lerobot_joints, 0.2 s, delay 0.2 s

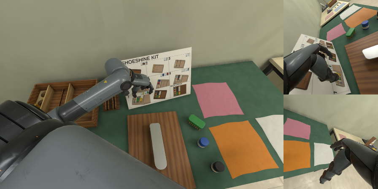R joints -3 42 32 116 51 -90 -4, 462 -520 333, 0 0 -100, 100 0 0, 96, tips 17 -13 122, 29 106 123, 6 107 125, -18 107 121. L joints -9 40 -14 129 41 -68 -7, 456 217 182, 0 0 -100, -78 62 0, 41, tips 17 -7 124, 27 -85 125, 6 -44 75, -13 -40 67. Torso joints 803. Base. Head 29 56. Camera 112 34 746, 49 27 -83, 48 -88 0
{"right_j1.pos": -3.2, "right_j2.pos": 41.8, "right_j3.pos": 31.8, "right_j4.pos": 116.1, "right_j5.pos": 51.2, "right_j6.pos": -90.2, "right_j7.pos": -4.2, "right_grip.pos": 100, "right_thumb_x.pos": 16.8, "right_thumb_y.pos": -12.6, "right_thumb_z.pos": 122.0, "right_index_x.pos": 29.1, "right_index_y.pos": 106.0, "right_index_z.pos": 123.5, "right_middle_x.pos": 5.6, "right_middle_y.pos": 106.9, "right_middle_z.pos": 124.6, "right_ring_x.pos": -18.0, "right_ring_y.pos": 106.8, "right_ring_z.pos": 121.1, "left_j1.pos": -8.5, "left_j2.pos": 39.9, "left_j3.pos": -13.7, "left_j4.pos": 128.7, "left_j5.pos": 41.4, "left_j6.pos": -67.7, "left_j7.pos": -7.2, "left_grip.pos": 42, "left_thumb_x.pos": 16.9, "left_thumb_y.pos": -7.3, "left_thumb_z.pos": 123.7, "left_index_x.pos": 27.0, "left_index_y.pos": -84.8, "left_index_z.pos": 124.9, "left_middle_x.pos": 5.6, "left_middle_y.pos": -44.1, "left_middle_z.pos": 74.8, "left_ring_x.pos": -13.1, "left_ring_y.pos": -40.1, "left_ring_z.pos": 66.7, "t1.pos": 803.4, "forward.pos": 0.0, "left.pos": 0.0, "turn_left.pos": 0.0, "pan.pos": 28.5, "tilt.pos": 56.0}

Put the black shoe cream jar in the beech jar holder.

{"right_j1.pos": -3.2, "right_j2.pos": 41.8, "right_j3.pos": 31.9, "right_j4.pos": 116.0, "right_j5.pos": 51.2, "right_j6.pos": -90.1, "right_j7.pos": -4.2, "right_grip.pos": 100, "right_thumb_x.pos": 16.8, "right_thumb_y.pos": -12.6, "right_thumb_z.pos": 122.0, "right_index_x.pos": 29.1, "right_index_y.pos": 105.9, "right_index_z.pos": 123.5, "right_middle_x.pos": 5.6, "right_middle_y.pos": 106.9, "right_middle_z.pos": 124.6, "right_ring_x.pos": -18.0, "right_ring_y.pos": 106.8, "right_ring_z.pos": 121.1, "left_j1.pos": -7.0, "left_j2.pos": 39.2, "left_j3.pos": -16.2, "left_j4.pos": 128.8, "left_j5.pos": 40.1, "left_j6.pos": -68.2, "left_j7.pos": -6.5, "left_grip.pos": 51, "left_thumb_x.pos": 16.9, "left_thumb_y.pos": -2.3, "left_thumb_z.pos": 123.7, "left_index_x.pos": 28.0, "left_index_y.pos": -90.8, "left_index_z.pos": 124.9, "left_middle_x.pos": 5.6, "left_middle_y.pos": -44.1, "left_middle_z.pos": 75.0, "left_ring_x.pos": -13.1, "left_ring_y.pos": -39.9, "left_ring_z.pos": 66.6, "t1.pos": 803.4, "forward.pos": 0.0, "left.pos": 0.0, "turn_left.pos": 0.0, "pan.pos": 28.5, "tilt.pos": 56.0}
